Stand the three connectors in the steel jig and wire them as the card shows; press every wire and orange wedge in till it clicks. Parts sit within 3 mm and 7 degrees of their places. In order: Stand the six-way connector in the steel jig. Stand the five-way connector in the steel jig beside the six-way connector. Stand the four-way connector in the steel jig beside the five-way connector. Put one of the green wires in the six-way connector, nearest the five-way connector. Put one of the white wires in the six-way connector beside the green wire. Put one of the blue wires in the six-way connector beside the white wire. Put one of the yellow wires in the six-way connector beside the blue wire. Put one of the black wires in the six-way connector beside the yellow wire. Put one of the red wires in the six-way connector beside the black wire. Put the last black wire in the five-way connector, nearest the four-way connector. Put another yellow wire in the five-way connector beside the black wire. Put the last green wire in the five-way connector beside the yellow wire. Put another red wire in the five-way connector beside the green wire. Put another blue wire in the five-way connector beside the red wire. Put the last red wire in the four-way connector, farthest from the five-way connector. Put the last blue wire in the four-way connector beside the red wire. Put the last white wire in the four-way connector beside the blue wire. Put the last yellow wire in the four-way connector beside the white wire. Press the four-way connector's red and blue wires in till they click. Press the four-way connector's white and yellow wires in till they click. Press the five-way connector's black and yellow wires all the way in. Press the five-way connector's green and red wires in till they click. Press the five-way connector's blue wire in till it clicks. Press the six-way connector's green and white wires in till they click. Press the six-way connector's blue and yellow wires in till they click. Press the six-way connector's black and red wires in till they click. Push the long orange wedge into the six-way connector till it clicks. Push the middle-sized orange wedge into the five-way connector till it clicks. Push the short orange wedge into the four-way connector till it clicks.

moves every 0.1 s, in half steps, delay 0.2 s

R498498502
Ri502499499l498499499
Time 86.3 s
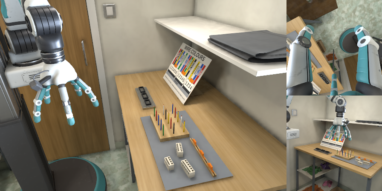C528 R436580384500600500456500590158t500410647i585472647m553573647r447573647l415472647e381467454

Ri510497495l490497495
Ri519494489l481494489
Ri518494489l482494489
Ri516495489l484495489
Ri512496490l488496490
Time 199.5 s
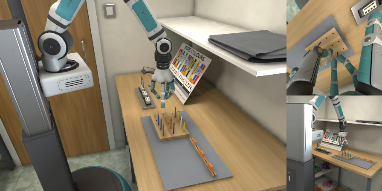C528 R520619463500600500597500522022t500481647i611464631m511515647r489515647l388464629e458475462

R528504401
R527504408
R520520426
R512536447
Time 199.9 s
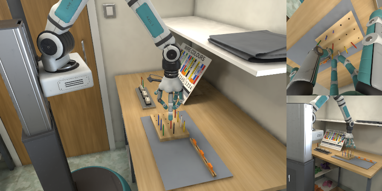C528 R527620441500600501598500520022t500481647i612463630m511515647r489515647l388464629e462479451

R506552473
R501556492
R498546500
R496530500
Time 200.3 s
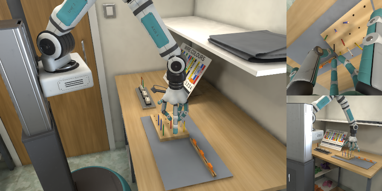C528 R530629432500600501598500520022t500481647i613463629m511515647r489515647l388464629e468485445

R496514500
hold
hold
hold
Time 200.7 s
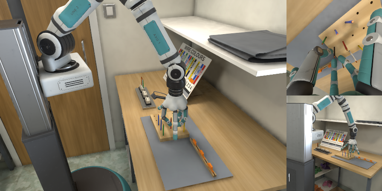C528 R530635432500600500598500520022t500481647i613463629m511515647r489515647l388464629e472489444

hold
hold
hold
R498498502
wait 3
R498502500t500504500m498497500r502497500
R498504500t500506500m497495500r503496500
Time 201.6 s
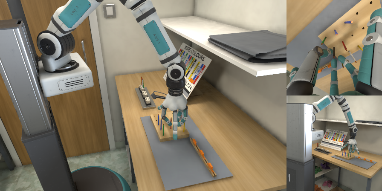C528 R530635432500600500598500520022t500481647i613463629m511515647r489515647l388464629e472489444

Rm497495500r503496500
Rt500506500m496495500r504496500
Rt500506500m496495500r504496500
Rt500506500m496495500r504495500
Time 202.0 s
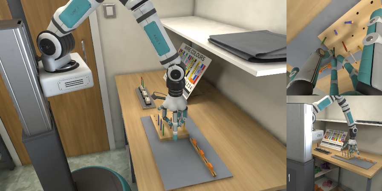C528 R530636432500600500598500520012t500487647i613463629m509511647r491512647l388464629e473490444

Rt500506499m495494500r504495499
R498496500t500505499m495494501r505494501
R498484500t500504498m497496498r502497498
R498466502t500507495i498501502m496494494r504495495l502501502
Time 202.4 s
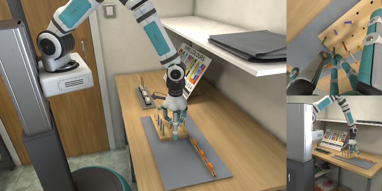C528 R530636432500600500598500520002t500492648i613463629m506507649r494508648l388464629e473490444

R496438504498500500500t500510493i494502505m494492491r506492492l505502504
R495412508t500508495i493503506m495495494r504495495l506502505
R490402525500498500500t500506497i494502505l506502505
R481406544500494500500t500507496i494502505r504494495l506502505
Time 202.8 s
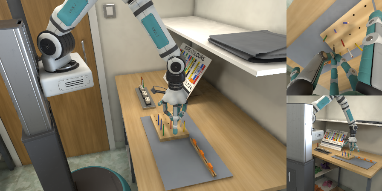C528 R530626433500600499598500520001t500493646i609464632m506506648r494508647l390465632e469485446

R473428568500490500500i494502505m494493495r505493495l506502504
R467456587500490502500t500509495i494502504r506492495l506502504
R462484597500490502500i494502504l506502504
R460502601502488500500t500508495l506502504
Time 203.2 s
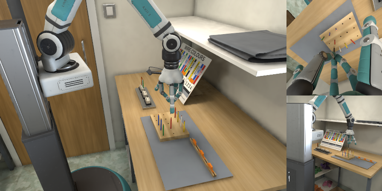C528 R525609444501600499597500525001t500493646i603467638m505507647r494508647l398467637e456474452

R460514601502488500500i494502503m494493494l506502504
R462518599502488502500l506502504
R462518599502488502500i495501503l506502503
R462518601502488500500i495502502l506502503
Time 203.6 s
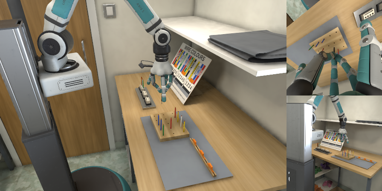C528 R517610466500600499594500533001t500493646i596469642m505507647r494508647l404469641e450470461

R460518601500490500500
R460518599502490500500
R460518599502492500500
R462518599502494500500
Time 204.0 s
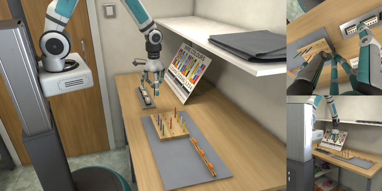C528 R509614488500600499591501541001t500493646i590471645m505507647r494508647l410471645e450471470

R466522599
R468526597
R475528588
R482528576
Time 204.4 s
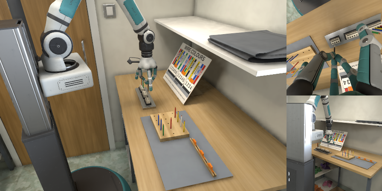C528 R501619510500600499590500544001t500493646i590471645m505507647r494508647l411471645e449473480

R488522551
R492512529
R497502510
hold
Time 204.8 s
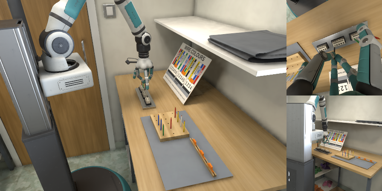C528 R498625525500600499590500544001t500493646i590471645m505507647r494508647l411471645e451477490

R500498498
hold
hold
hold
Rt500507496i499500501m493494495r506491494
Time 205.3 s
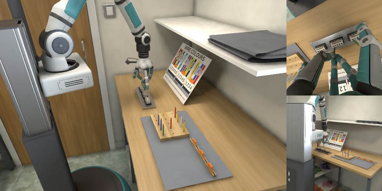C528 R497625526500600500590500544001t500493646i590471645m505507647r494508647l411471645e451478491

R500498494
hold
hold
hold
R504500494
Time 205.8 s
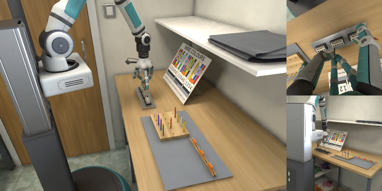C528 R497625525500600500590500544001t500493646i589471645m505507647r494508647l411471645e451478491

R507504491
R507504489
R507504489
R504504494500498500500
R500506496
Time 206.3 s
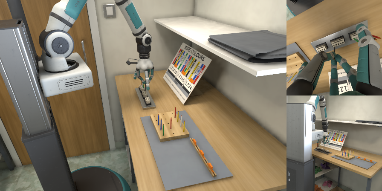C528 R499626524500600500590500544001t500493646i589471645m505507647r494508647l411471645e452479491

R498506498
R498508498
R500506498
R500506498
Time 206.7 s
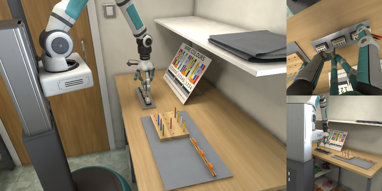C528 R499627523500600500589500545001t500493646i589471645m505507647r494508647l411471645e453479491

R500506498
R498510498
R496510498
R496512500
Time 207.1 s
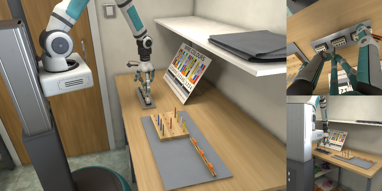C528 R499629524500600500589500545001t500493646i589471645m505507647r494508647l411471645e455481492

R496510500m494494496r507491493
R498508498
R500504498
hold
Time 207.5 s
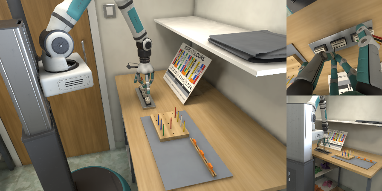C528 R499632524500600499589500545001t500493646i589471645m505507647r494508647l411471645e456482493

hold
hold
R498500498t500504498m497497498r503495497
Rt500501500m500499500r500499500
Rt500499500m500501500r500501500
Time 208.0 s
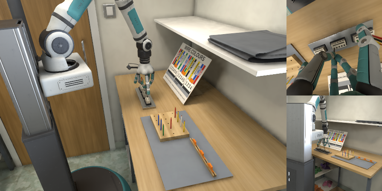C528 R499633524500600500589500545001t500493646i589471645m505507647r494508647l411471645e456482494

R500498496m500501500r500501500
R500488496t500499499m500501499r500501499
R500470496t500499499m501501499r499501499
R505444486t500494499i502499499m503505499r497504499l498499499
R514430471500502500500t500491500i512496493m505507500r495507500l489496494
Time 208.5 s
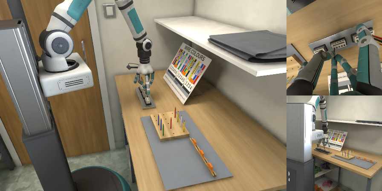C528 R499632524500600500589500545004t500491647i589471645m506508648r493509647l411471645e456482493

R530448443500506500500t500491500i516495491m505507500l484495491
R544476420500510500500i516495490r497504500l485495490
R551498408500512502500i512496491m501502500r499501500l488496491
R553504406500512500500t500499501i508497493l491497492
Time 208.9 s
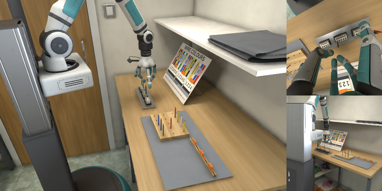C528 R502620518500600500590500543018t500484646i598468641m510513647r490514646l402468641e451475486

R551506404500512500500i507498494
R551506404500514498500
R551508404498514498500l498499498
R551506404498514500500
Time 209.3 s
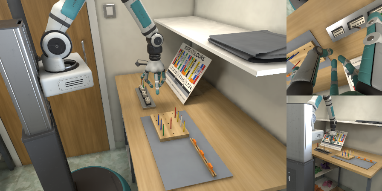C528 R513621498499600501594500535022t500481647i610464632m511515647r489516646l390464631e456476477

R551506406498512500500
R551506406498512498500
R551506406500510498500
R549508408500506500500
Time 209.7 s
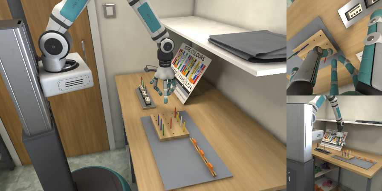C528 R525622478499600500597501526022t500481647i613464629m511515647r489515646l388463629e463479468

R542510420
R533516439498502498500
R517532465
R505546486
